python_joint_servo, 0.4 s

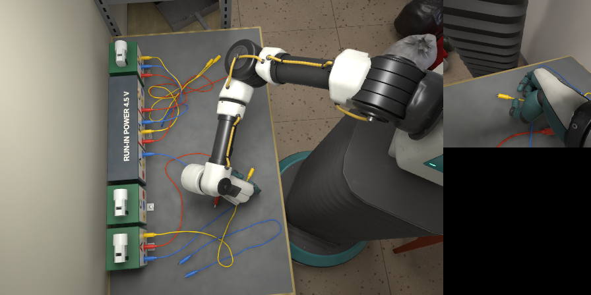R joints -23 55 105 92 -87 -64, 163 -356 38, -47 2 -88, 17 98 -7, 8, tips 17 30 106, 18 64 108, 6 44 74, -10 40 66, -21 39 60. Torso joints 418. Base. Camera 387 -335 1094, -26 -12 -96, -42 91 0
arm.servo_j([-0.403, 0.962, 1.828, 1.597, -1.519, -1.111])
arm.gripper.move(0.008)
arm.move_thumb(0.017, 0.030, 0.106)
arm.move_index(0.018, 0.064, 0.108)
arm.move_middle(0.006, 0.044, 0.074)
arm.move_ring(-0.010, 0.040, 0.066)
arm.move_little(-0.021, 0.039, 0.060)
torso.move(0.418)
base.move(0.000, 0.000, 0.000)

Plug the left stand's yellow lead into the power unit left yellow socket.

arm.servo_j([-0.355, 0.889, 1.794, 1.570, -1.663, -1.246])
arm.gripper.move(0.009)
arm.move_index(0.017, 0.063, 0.108)
arm.move_middle(0.007, 0.043, 0.074)
